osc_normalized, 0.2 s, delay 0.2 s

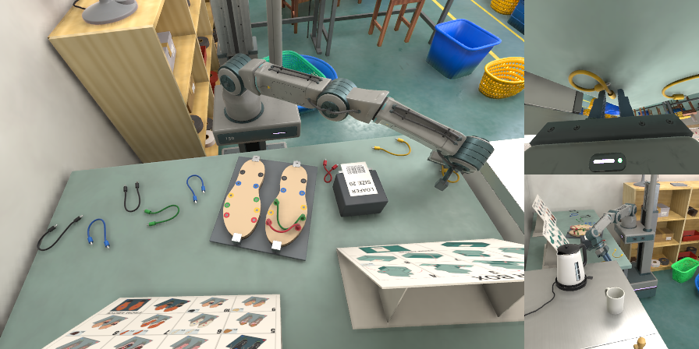R 424 638 816, -47 34 -82, -59 -81 0, 21. Camera 884 64 1516, -57 -2 -82, 8 99 -8

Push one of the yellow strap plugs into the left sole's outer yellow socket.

[0.001, -0.001, 0.000, 0.000, 0.000, -0.001, 1.00]
